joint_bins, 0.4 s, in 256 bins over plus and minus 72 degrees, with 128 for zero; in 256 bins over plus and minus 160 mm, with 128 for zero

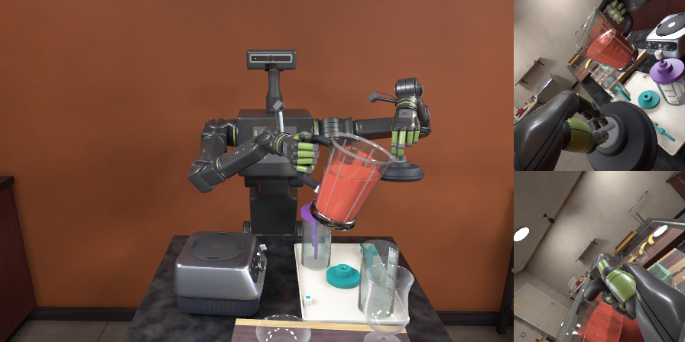R joints 76 5 -52 82 13 -45 131, 655 126 1327, 40 92 -1, 92 -40 3, 0, tips 54 100 78, 22 38 64, 5 38 55, -12 37 53, -28 43 65. L joints 128 83 -91 111 97 -79 12, 427 366 1248, 14 -1 -99, -94 31 -14, 4, tips 15 -41 124, 24 -59 125, 6 -60 125, -10 -43 56, -22 -42 51. Torso joints 471. Base. Camera 1648 -31 1604, -95 -2 -31, -2 100 -1

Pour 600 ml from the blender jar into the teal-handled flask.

118 135 126 133 118 132 130 0 128 128 128 128 128 128 128 128 128 128 128 128 128 128 128 109 140 111 152 71 163 176 0 128 128 128 128 128 128 128 128 128 128 128 128 128 128 128 128 128 128 128
